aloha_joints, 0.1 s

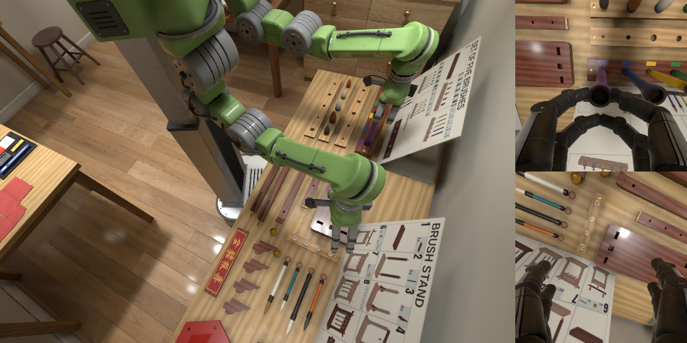R joints 39 -25 92 47 115 153 -14, 381 -446 178, 0 0 -100, 0 100 0, 126, tips 18 -74 147, 18 74 147, -18 74 147, -18 -74 147. L joints -32 27 52 28 52 -136 -30, 547 -98 179, 0 -2 -100, 40 92 -1, 21, tips 19 17 145, 18 -20 145, -18 -5 141, -18 4 140. Torso joints 725. Base. Camera 279 -664 866, -16 47 -87, 99 7 -15
[-0.556, 0.479, 0.908, 0.483, 0.902, -2.369, -0.531, 0.16, 0.019, 0.017, 0.145, 0.018, -0.020, 0.145, -0.018, -0.005, 0.141, -0.018, 0.004, 0.140, 0.687, -0.433, 1.608, 0.829, 2.011, 2.677, -0.246, 1.00, 0.018, -0.074, 0.147, 0.018, 0.074, 0.147, -0.018, 0.074, 0.147, -0.018, -0.074, 0.147, 0.725, 0.000, 0.000, 0.000]

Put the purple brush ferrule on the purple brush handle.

[-0.557, 0.474, 0.922, 0.476, 0.906, -2.379, -0.522, 0.04, 0.019, -0.018, 0.126, 0.017, 0.029, 0.113, -0.018, 0.025, 0.119, -0.018, -0.027, 0.118, 0.686, -0.430, 1.613, 0.823, 2.008, 2.681, -0.248, 1.00, 0.018, -0.074, 0.147, 0.018, 0.074, 0.147, -0.018, 0.074, 0.147, -0.018, -0.074, 0.147, 0.724, 0.000, 0.000, 0.000]
